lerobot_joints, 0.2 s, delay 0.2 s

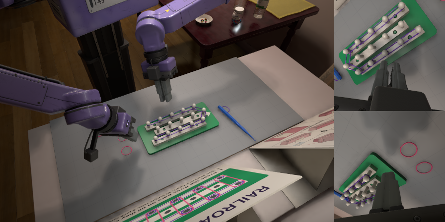R joints 108 61 47 116 -65 -48 -75, 443 -190 76, 7 41 -91, -76 -57 -31, 0. L joints 88 18 73 118 -100 -90 73, 405 -34 102, 42 -10 -90, -81 -49 -32, 9. Torso joints 821. Base. Camera 760 -313 612, -48 38 -79, 64 77 -1
{"right_j1.pos": 108.2, "right_j2.pos": 61.2, "right_j3.pos": 46.5, "right_j4.pos": 116.1, "right_j5.pos": -64.7, "right_j6.pos": -47.9, "right_j7.pos": -75.0, "right_grip.pos": 0, "left_j1.pos": 88.3, "left_j2.pos": 18.2, "left_j3.pos": 73.0, "left_j4.pos": 118.1, "left_j5.pos": -99.6, "left_j6.pos": -90.3, "left_j7.pos": 72.8, "left_grip.pos": 10, "t1.pos": 820.9, "forward.pos": 0.0, "left.pos": 0.0, "turn_left.pos": 0.0}

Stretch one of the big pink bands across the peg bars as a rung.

{"right_j1.pos": 111.6, "right_j2.pos": 51.7, "right_j3.pos": 41.9, "right_j4.pos": 112.2, "right_j5.pos": -63.3, "right_j6.pos": -54.0, "right_j7.pos": -52.0, "right_grip.pos": 0, "left_j1.pos": 88.5, "left_j2.pos": 20.1, "left_j3.pos": 65.7, "left_j4.pos": 124.8, "left_j5.pos": -117.0, "left_j6.pos": -92.0, "left_j7.pos": 66.9, "left_grip.pos": 10, "t1.pos": 820.7, "forward.pos": 0.0, "left.pos": 0.0, "turn_left.pos": 0.0}
